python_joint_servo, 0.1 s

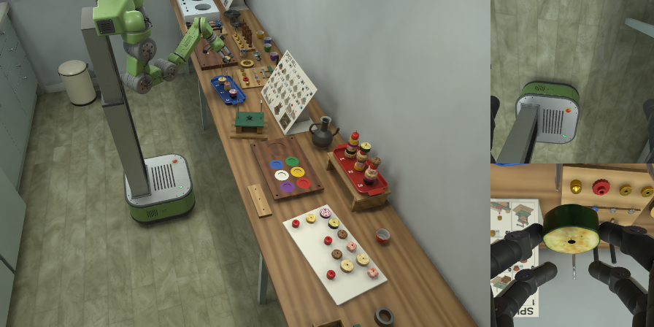R joints -34 -18 90 51 20 -113 -27, 550 34 1081, 57 3 -82, -5 100 -1, 40, tips 18 -28 147, 18 28 146, -18 22 146, -18 -22 145. L joints 89 29 68 4 135 126 -128, 95 750 1008, 0 0 -100, 100 10 0, 126, tips 18 74 147, 18 -74 147, -18 -74 147, -18 74 147. Torso joints 740. Base. Camera 109 -1836 2141, 20 68 -71, 96 -28 0
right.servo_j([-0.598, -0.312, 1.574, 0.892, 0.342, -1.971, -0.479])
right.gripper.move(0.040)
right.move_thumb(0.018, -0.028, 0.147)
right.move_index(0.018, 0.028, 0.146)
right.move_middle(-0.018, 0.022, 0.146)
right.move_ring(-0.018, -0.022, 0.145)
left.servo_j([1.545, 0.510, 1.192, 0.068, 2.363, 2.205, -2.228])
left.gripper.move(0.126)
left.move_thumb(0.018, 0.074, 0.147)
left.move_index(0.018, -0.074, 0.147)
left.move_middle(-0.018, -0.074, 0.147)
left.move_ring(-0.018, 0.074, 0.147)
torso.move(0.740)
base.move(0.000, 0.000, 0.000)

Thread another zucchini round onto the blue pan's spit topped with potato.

right.servo_j([-0.690, -0.256, 1.519, 0.851, 0.313, -1.920, -0.490])
right.gripper.move(0.026)
right.move_thumb(0.018, -0.023, 0.145)
right.move_index(0.018, 0.021, 0.145)
right.move_middle(-0.018, 0.022, 0.145)
